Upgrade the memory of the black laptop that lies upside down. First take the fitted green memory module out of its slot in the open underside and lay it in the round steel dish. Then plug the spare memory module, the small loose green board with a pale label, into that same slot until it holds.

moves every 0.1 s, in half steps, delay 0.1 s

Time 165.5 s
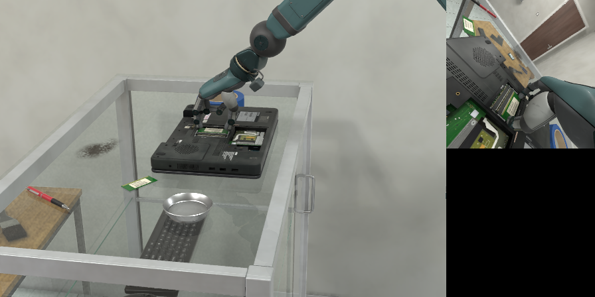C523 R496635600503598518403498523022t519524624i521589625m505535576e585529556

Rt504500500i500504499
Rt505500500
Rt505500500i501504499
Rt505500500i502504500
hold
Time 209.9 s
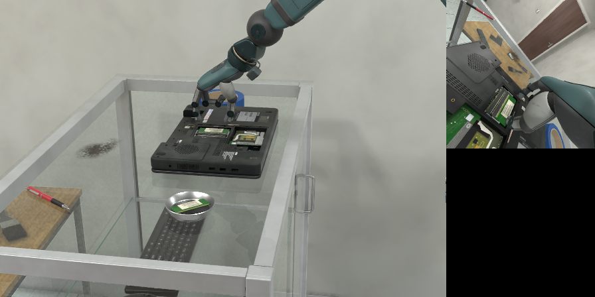C523 R495630600505599515403501525024t520523625i521590626m506535576e586527556

R491510496506492499500t497493489i494489483
R489512495506490499500t497494483i497490483
R489512495506492499500i500492490
R493510496t499504492i501497497
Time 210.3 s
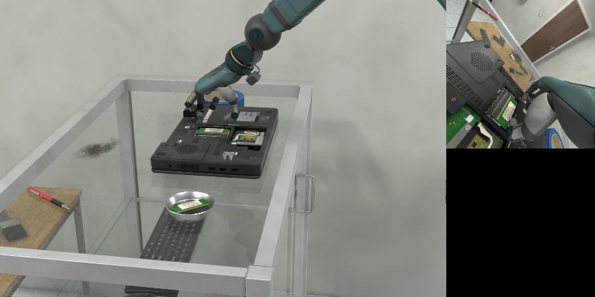C523 R494632599504598519402500520028t517517612i516577609m507543574e585528556

R497508497t499501497i500495499
R500508500500500500500t500505499i500497500
R500512500t500503499i501496499m500500499
R500514500i500499500m499500500
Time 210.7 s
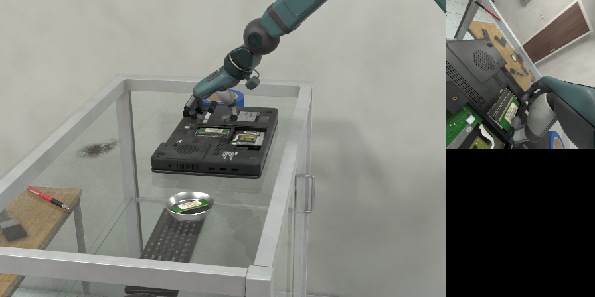C523 R493634599504598520402500519023t516520607i517572607m507544574e584529556

R500514500t500502499i501496499m500500499
R500514500t500500501i500501500m500500501
R500514500t500500501
R500512500t500499500i499502501
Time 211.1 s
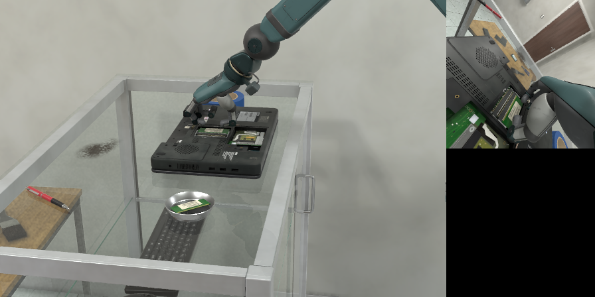C523 R493638599504598520402500519020t516522607i517571607m506544574e582531557

R502510500
R502508500
R500508500
R500508500
